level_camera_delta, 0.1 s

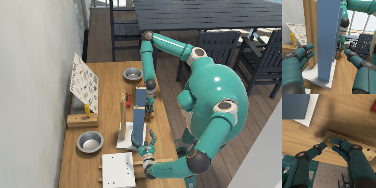R 93 1214 1134, 0 100 0, -44 0 90, 15, tips 0 -16 145, 12 16 147, -12 15 147. L 45 1075 827, -20 -2 98, 98 -4 19, 80, tips 0 49 145, 12 -48 147, -12 -47 146. Base. Camera 1283, 2 68 73, 100 -4 0

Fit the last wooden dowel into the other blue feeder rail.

R500510500500499500501t500500500i500499499m500500500 L500500500500500500501t500500500i500499500m500500500 B500500500
